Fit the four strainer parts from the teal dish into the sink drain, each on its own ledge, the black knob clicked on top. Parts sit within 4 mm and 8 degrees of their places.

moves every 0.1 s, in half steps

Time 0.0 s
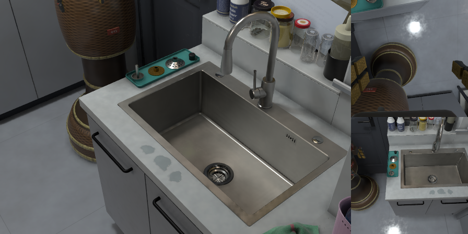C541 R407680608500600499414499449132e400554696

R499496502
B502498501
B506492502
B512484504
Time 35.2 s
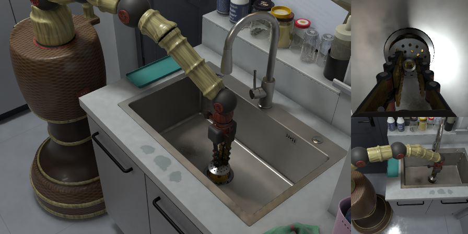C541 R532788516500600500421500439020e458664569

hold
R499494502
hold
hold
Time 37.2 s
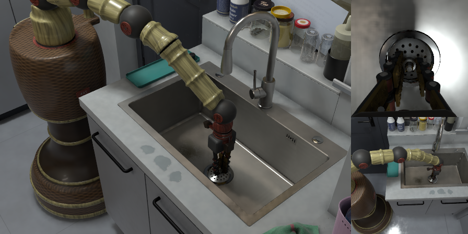C541 R532799516500600500421500439020e459674568

hold
hold
hold
hold
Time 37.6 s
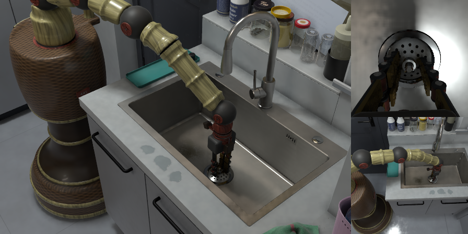C541 R532800516500600500421500439032e459675568

hold
R497482501
R497460503
R489442519500500500514
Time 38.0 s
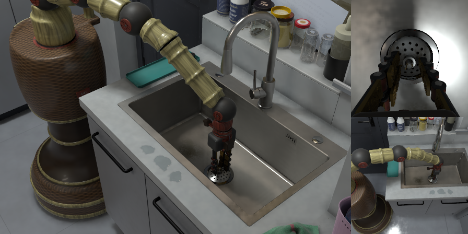C541 R532796517500600500421500439032e459671568

R473438546
R460442571
R453448587
R454450594
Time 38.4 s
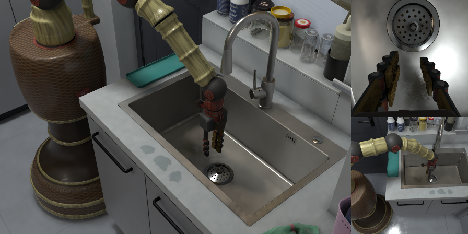C541 R524785532500600499421500439040e456650575

R459442594
R467428588
R474418586
R482412581
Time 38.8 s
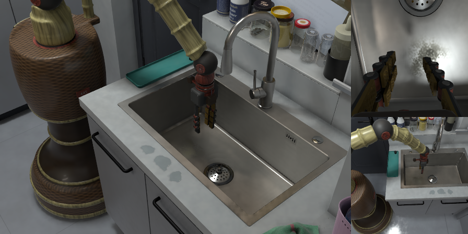C541 R518771550501600499421500439046e452630586

R486408576
R489408574
R489406574
R491406575
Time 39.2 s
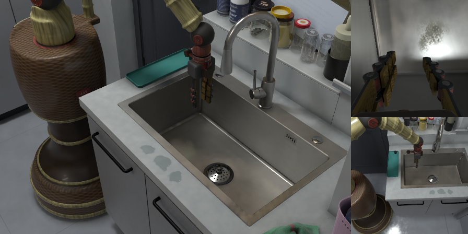C541 R515752566501600499421500439046e445614597

R492406578
R490414583
R490424590
R489438600
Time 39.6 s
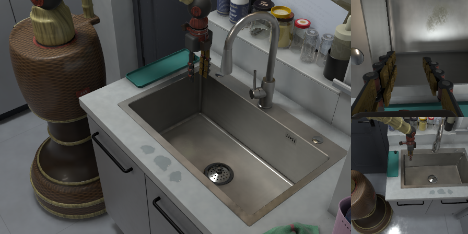C541 R513736583501600499421500439046e437601608

R488452608
R488468612
R490484615
R490494613
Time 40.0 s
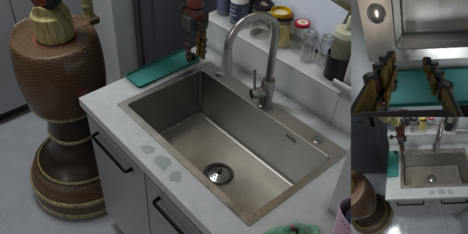C541 R511731607500600499421500439046e432594619

R490498607
R491498588
R493500563
R496498537
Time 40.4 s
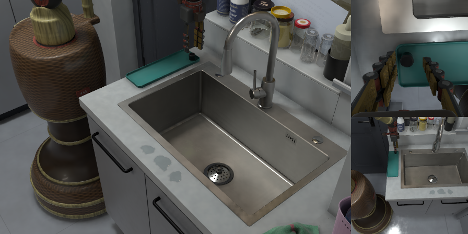C541 R510732623500600499421500439046e431593628

R497498516
hold
hold
hold
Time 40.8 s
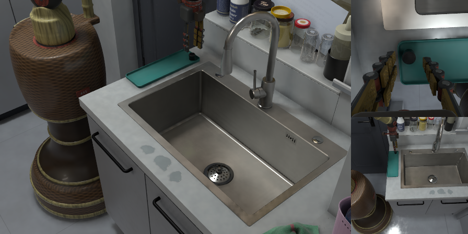C541 R510732624500600500421500439046e431593628

R497508501500500500497
R497522503
R497532503
R497532503
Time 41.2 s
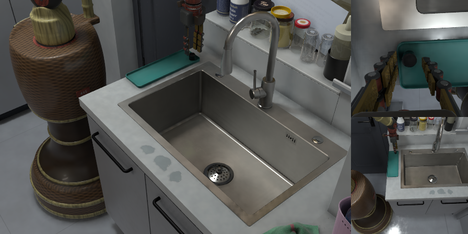C541 R510737625500600500421500439043e433595628

R497524501
R497516501
R498506499
hold
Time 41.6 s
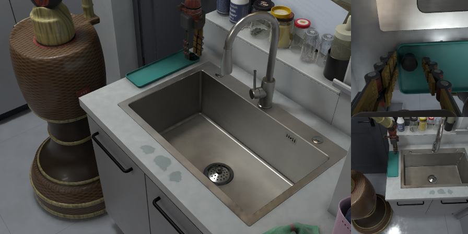C541 R510741625500600500421500439043e436597628

hold
R497496501500500500460
R497498501500500500460
R497498501500500500460
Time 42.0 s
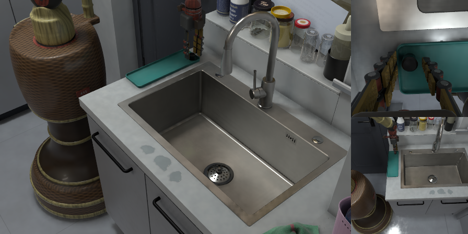C541 R510741625500600500421500439042e436597628

hold
R498496499500500500460
hold
hold
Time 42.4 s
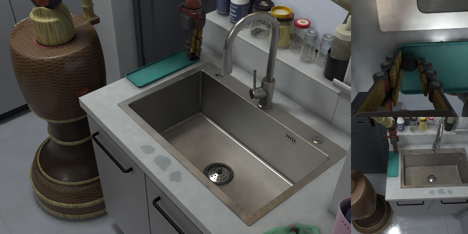C541 R510741625500600500421500439026e436597628

R496496501
hold
hold
R497492501
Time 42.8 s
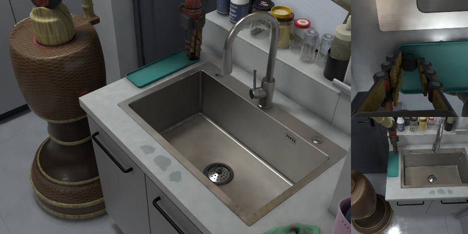C541 R510741625500600500421500439026e436597628

R498474499
R498454499
R498444499
R497450501
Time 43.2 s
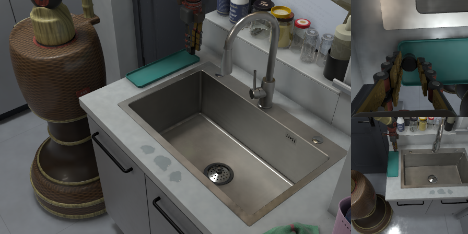C541 R510732625500600500421500439026e432594628

R497470501500500500500
hold
R498496499
hold
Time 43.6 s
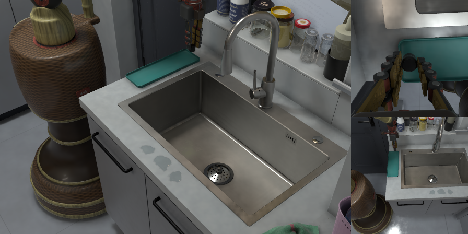C541 R510730625500600500421500439026e431592629

hold
hold
R496496501
hold
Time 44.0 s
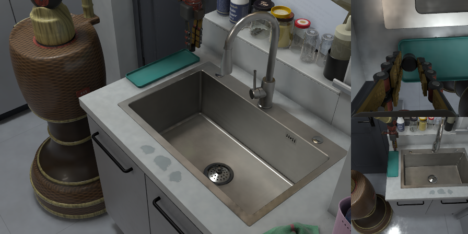C541 R510730625500600500421500439026e430592628

hold
hold
R499498478
R501498456
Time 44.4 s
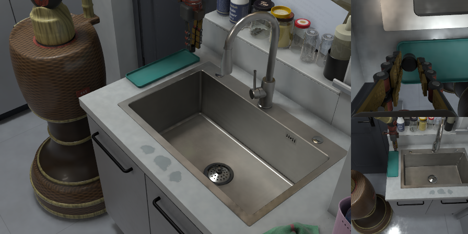C541 R510730622500600500421500439026e430592628

R504498427
R505498406
R507500394
R508506391
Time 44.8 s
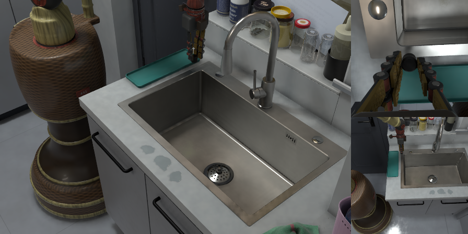C541 R511731602500600501421500439026e432594620

R508514393
R506526396
R507540401
R507552407
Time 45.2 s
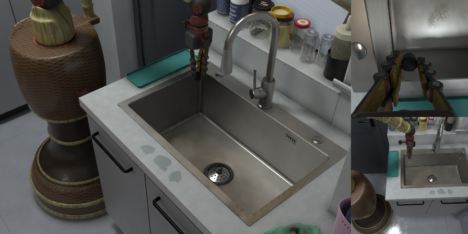C541 R514738581499600501421500439026e437600609

R506564415
R506572422
R506580428
R507582431
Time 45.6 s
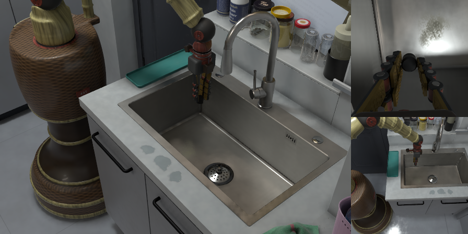C541 R516754564499600501421500439026e444612598

R505584432499500497500
R507582431
R509580427
R514576424
